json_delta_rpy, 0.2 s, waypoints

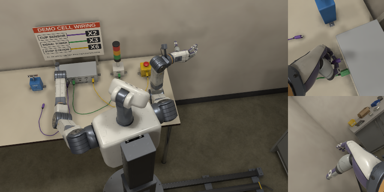R 377 -483 501, 76 -64 -14, -64 -77 4, 96, tips 15 -12 123, 21 106 124, 4 106 125, -13 107 122, -28 104 102. L 729 191 30, 22 -57 -79, -18 -82 54, 2, tips 18 -35 106, 18 -59 107, 7 -45 62, -10 -43 56, -22 -42 51. Base. Camera -609 195 1647, 53 -23 -81, -39 -92 1

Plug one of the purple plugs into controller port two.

{"right": {"position": {"x": 0.1, "y": -0.1, "z": -0.1}}, "left": {"position": {"x": 5.2, "y": -1.1, "z": 0.5}, "rotation": {"roll": 0.1, "pitch": -0.1, "yaw": 0.0}, "grip": 0.00, "thumb": {"thumb_x": 0.9, "thumb_y": -8.0, "thumb_z": -4.1}, "index": {"index_x": 1.2, "index_y": 7.1, "index_z": -3.3}, "middle": {"middle_x": 0.0, "middle_y": 0.0, "middle_z": 0.4}, "ring": {"ring_x": -0.1, "ring_y": 0.6, "ring_z": 0.2}, "little": {"little_x": 0.4, "little_y": 0.0, "little_z": 0.0}}}
